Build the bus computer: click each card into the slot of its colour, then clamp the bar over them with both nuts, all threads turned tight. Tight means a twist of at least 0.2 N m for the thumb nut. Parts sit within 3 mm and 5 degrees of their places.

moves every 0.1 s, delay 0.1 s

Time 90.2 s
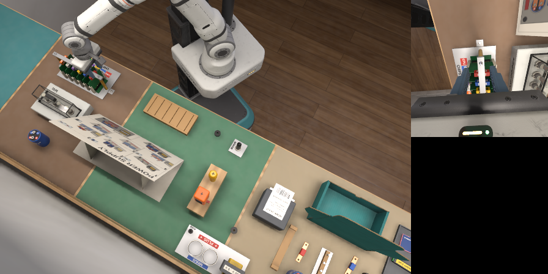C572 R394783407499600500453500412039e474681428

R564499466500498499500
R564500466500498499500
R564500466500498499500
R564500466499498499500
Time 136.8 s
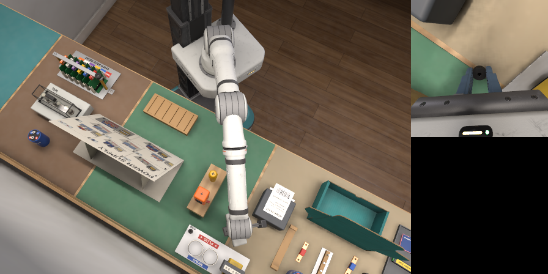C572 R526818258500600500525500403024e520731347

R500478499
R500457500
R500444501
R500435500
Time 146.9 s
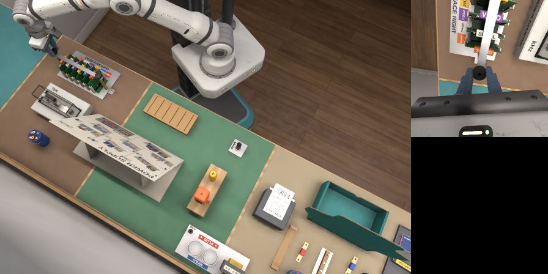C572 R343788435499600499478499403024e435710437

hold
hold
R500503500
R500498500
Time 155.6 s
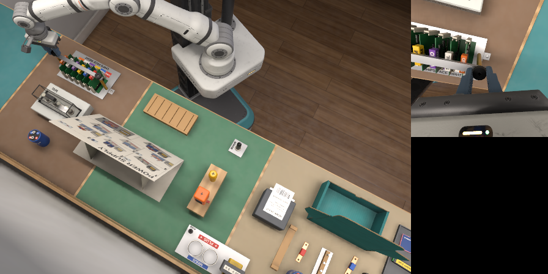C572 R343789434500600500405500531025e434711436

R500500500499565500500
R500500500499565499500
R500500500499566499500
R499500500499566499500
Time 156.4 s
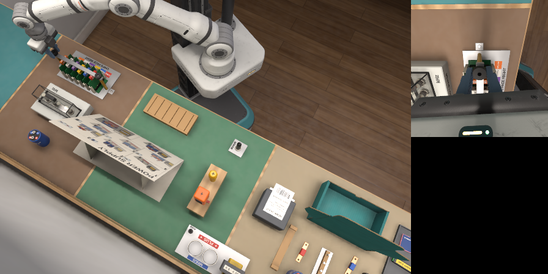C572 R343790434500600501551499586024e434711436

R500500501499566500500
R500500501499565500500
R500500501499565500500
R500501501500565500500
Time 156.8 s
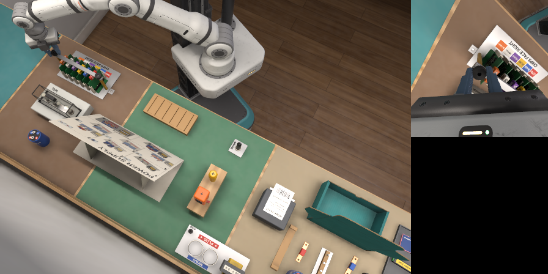C572 R343790434501600500599499513024e434711436

R500501501500566500500
R500501501500565500500
R500501501500565500500
R500501501499561500500
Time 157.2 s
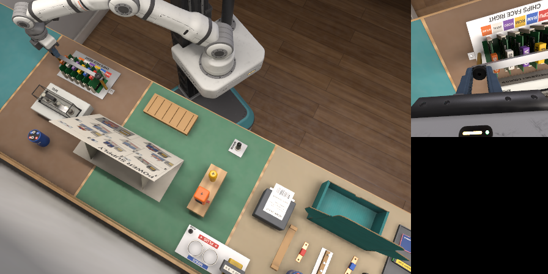C572 R343790434500600500572500430024e434711436

R500501500499541500500
hold
R500500500500503499500
hold
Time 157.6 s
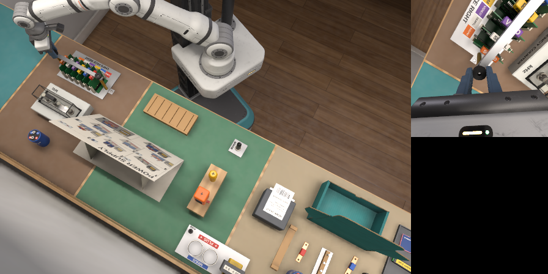C572 R343790434499600500522500402024e434711436

hold
hold
R500500500500475500510
R500500500500450500506
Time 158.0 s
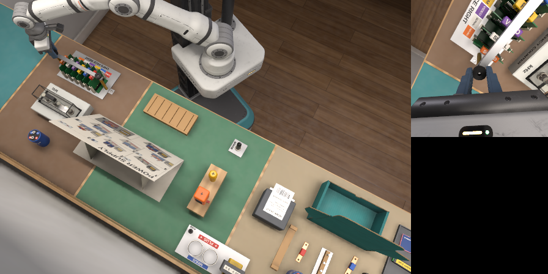C572 R343790434500600500523500403024e434711436

R500500500500436500500
R500500500500435500500
R500500500500435501500
R500500500500435501500
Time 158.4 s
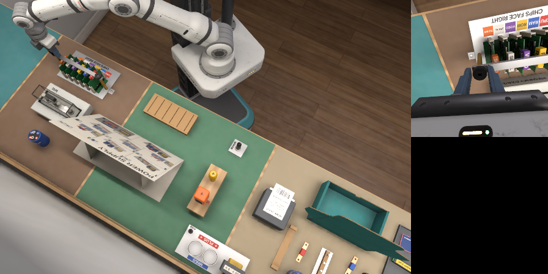C572 R343790434501600500589499454030e434711436

R500500500501435501500
R501500500501434500500
R501500500501434500500
R500500500500435500500
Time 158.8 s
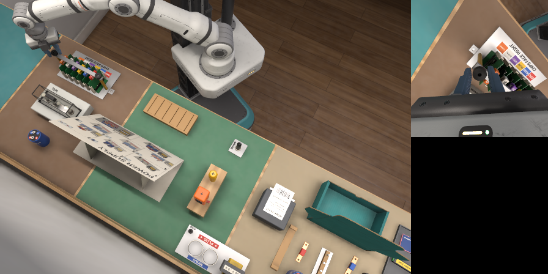C572 R343790434500600500591500541030e434711436

R500499500500435500500
R500500500500435500500
R500500500501435501500
R500500500500435501500
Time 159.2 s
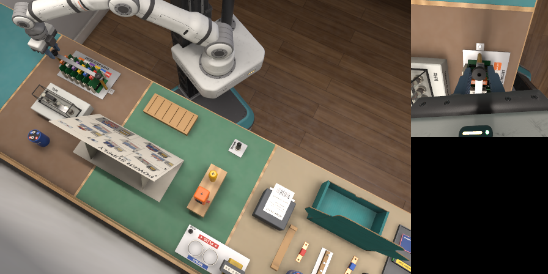C572 R343790434500600500525500597030e434711436

R500499499500435501500
R500500500501435500500
R500500500501434500500
R500500500501434500500
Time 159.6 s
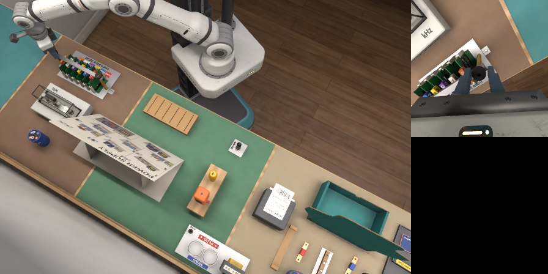C572 R343790434500600500440500580030e434711436

R500499500500435501500
R500500500500435501500
R501500500500435501500
R500500500501435501500
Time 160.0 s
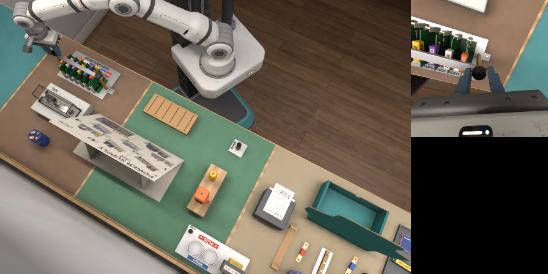C572 R343790434500600500400500502030e434711436

R500499500501435501500
R500499499501435500500
R500500499501434500500
R500500500500443500490
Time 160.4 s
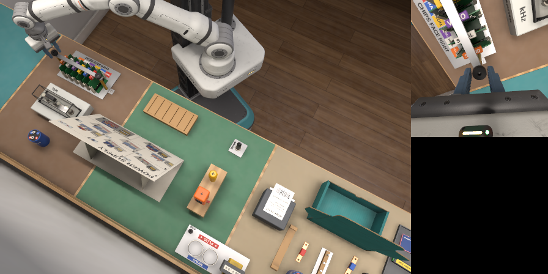C572 R343790434500600500436500424030e434711436

R501500500500485500500
R500500500500531500500
R500500500500558500500
R500500500499565500500
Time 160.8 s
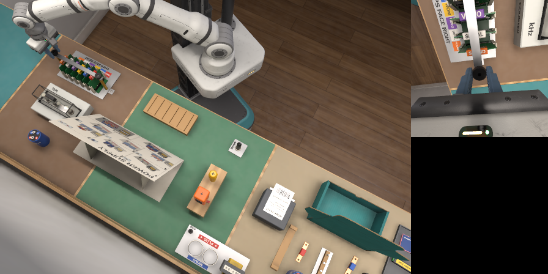C572 R343790434500600500439500420025e434711436

R500500500499566500500
R500500500499565500494
R500500500500565500500
R500500500500565500500
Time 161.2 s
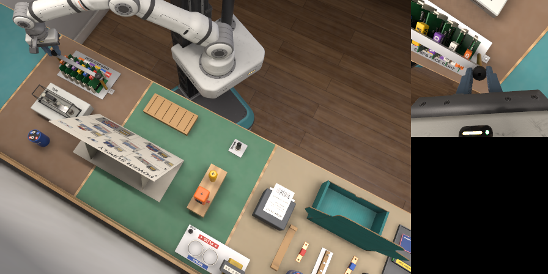C572 R343790434500600500400500498025e434711436

R500500500499566499500
R500500500499565499500
R500500500499565499500
R500500500499565499500
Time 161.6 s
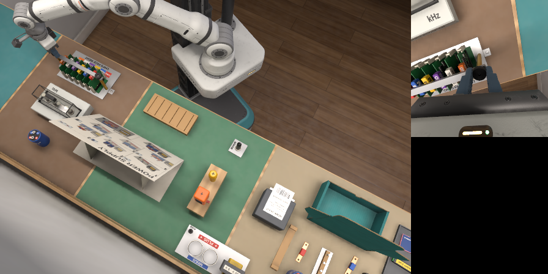C572 R343790434500600500436499577025e434711436

R500500500499566499500
R500500500499566500500
R500500500499565500500
R500500500499565500500
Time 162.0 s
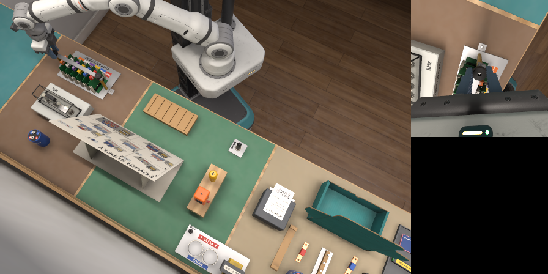C572 R343790434500600501521499598025e434711436

R500500500499565500500
R500500500498566500500
R500500500498566500500
R500500501499565500500
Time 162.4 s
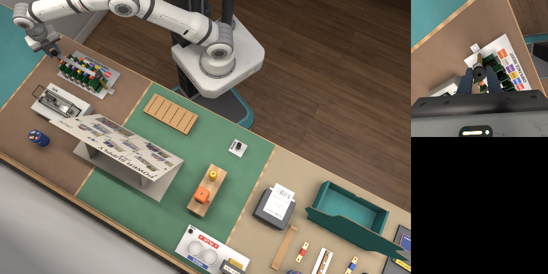C572 R343790434500600500589499545025e434711436

R500500501499565500500
R500500501499565500500
R500500501500566500500
R500500501500565499500
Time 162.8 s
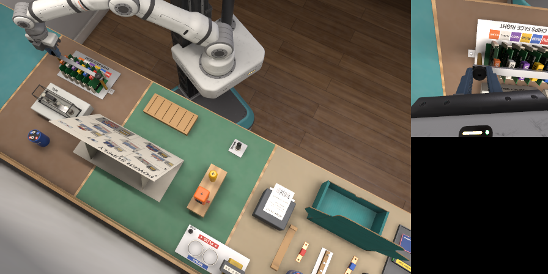C572 R343790434500600500591500458025e434711436

R500500501500565499500
R500500500499561499500
R500500500499541500500
hold
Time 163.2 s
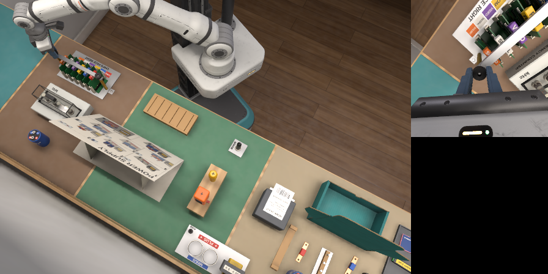C572 R343790434500600500528500404025e434711436

R500500500500503500500
hold
hold
R500500500500475500510
R500500500500450500506
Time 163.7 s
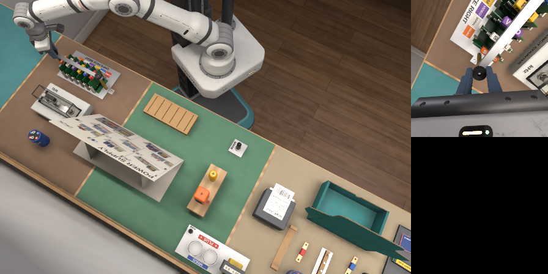C572 R343790434500600500523500403025e434711436

R500500500500436500500
R500500500501435500500
R500499500501435500500
R500499500500435500500
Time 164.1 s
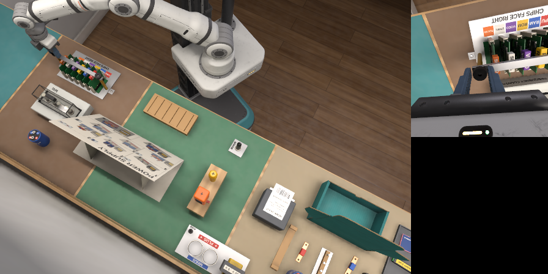C572 R343790434500600500589500454031e434711436

R500500500500435500500
R500500500500434501500
R501500499500434501500
R501499500500435501500
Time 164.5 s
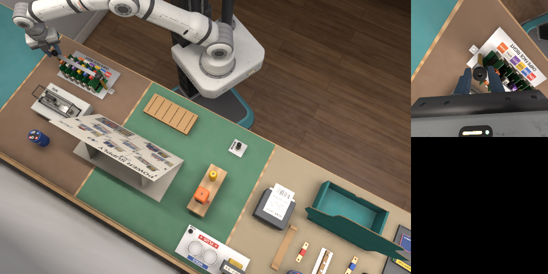C572 R343790434500600500591500541031e434711436

R500500500501435500500
R500500500501435500500
R500500499501435500500
R500500500500435501500
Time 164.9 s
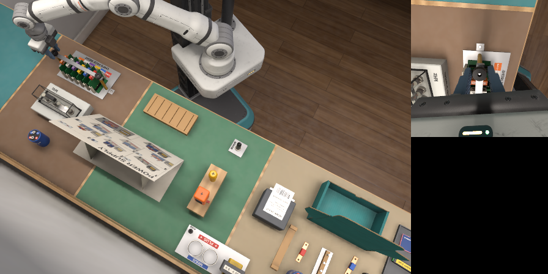C572 R343790434500600500525500597031e434711436

R500499500500435501500
R500500500501435500500
R500500500501434500500
R500500500501434500500
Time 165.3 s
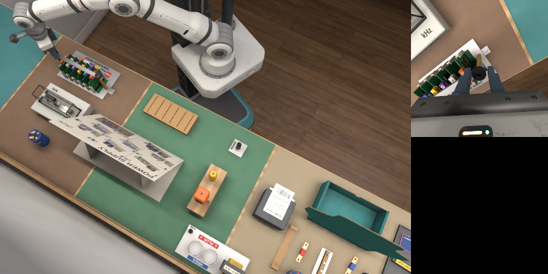C572 R343790434500600500440500580031e434711436

R501500500500435501500
R501499500500435501500
R500500500500435501500
R499500500501435500500
